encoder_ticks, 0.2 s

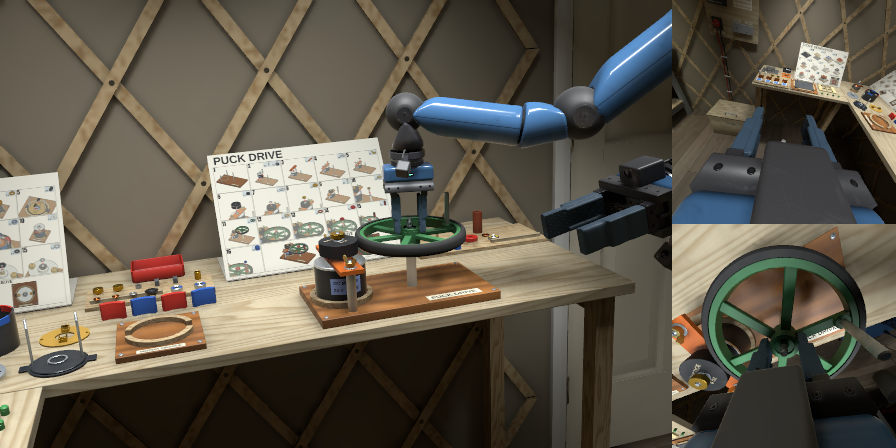R joints 0 45 55 0 -100 82, 684 -217 145, 0 0 -100, -99 -14 0, 39. L joints 25 -17 137 0 -42 0, 483 402 307, 89 41 -20, 42 -91 0, 56. Torso joints 758. Base. Camera 618 1168 531, 15 -95 -26, -99 -13 -7
2048,2560,2673,2046,916,2981,39,2333,1858,3605,2049,1573,2045,56,758,0,0,2048

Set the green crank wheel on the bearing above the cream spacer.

2049,2559,2673,2047,917,2980,0,2334,1857,3607,2050,1574,2044,56,759,0,0,2048
